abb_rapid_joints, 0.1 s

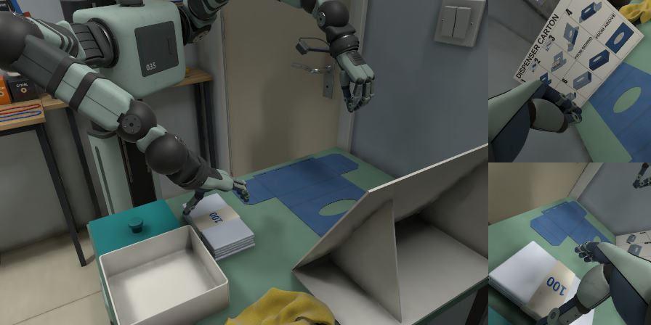R joints 118 51 31 94 15 -34 -92, 481 -241 67, -18 10 -98, 47 88 1, 81, tips 12 -23 96, 18 102 96, 3 103 97, -11 103 94. L joints 129 -14 -5 65 -23 -24 0, 663 46 221, 1 2 -100, -88 48 0, 0, tips 12 -35 104, 18 -43 106, 3 -41 105, -10 -42 102. Torso joints 714. Base. Camera 895 -732 516, -49 72 -48, 84 55 -4
T_ROB_R: MoveAbsJ [117.8,50.6,31.4,94.5,15.4,-34.5,-92.0], vmax, fine, tool0;
T_ROB_R: g_MoveTo 80.6;
T_ROB_R: Set_thumb [11.9,-22.9,95.7];
T_ROB_R: Set_index [17.6,102.1,96.2];
T_ROB_R: Set_middle [3.2,102.7,97.0];
T_ROB_R: Set_ring [-10.6,103.2,93.9];
T_ROB_L: MoveAbsJ [129.3,-13.9,-4.7,65.2,-23.5,-24.3,0.4], vmax, fine, tool0;
T_ROB_L: g_MoveTo 0.0;
T_ROB_L: Set_thumb [12.1,-35.1,103.9];
T_ROB_L: Set_index [17.9,-42.5,105.5];
T_ROB_L: Set_middle [3.1,-40.9,104.9];
T_ROB_L: Set_ring [-10.3,-42.3,102.3];
Set_torso [713.7];
Set_base [0.0,0.0,0.0];

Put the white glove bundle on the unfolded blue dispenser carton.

T_ROB_R: MoveAbsJ [116.4,49.7,31.4,93.6,14.6,-34.3,-92.5], vmax, fine, tool0;
T_ROB_R: Set_thumb [12.4,-23.4,94.9];
T_ROB_R: Set_index [17.6,102.5,96.0];
T_ROB_R: Set_middle [3.2,102.9,96.9];
T_ROB_R: Set_ring [-10.6,103.2,94.0];
T_ROB_L: MoveAbsJ [129.2,-13.9,-4.7,65.1,-23.5,-24.3,0.4], vmax, fine, tool0;
T_ROB_L: Set_thumb [13.1,-38.9,102.8];
T_ROB_L: Set_index [17.1,-39.4,104.4];
T_ROB_L: Set_middle [3.2,-40.8,104.2];
T_ROB_L: Set_ring [-10.3,-42.8,102.3];
Set_base [0.0,0.1,0.0];
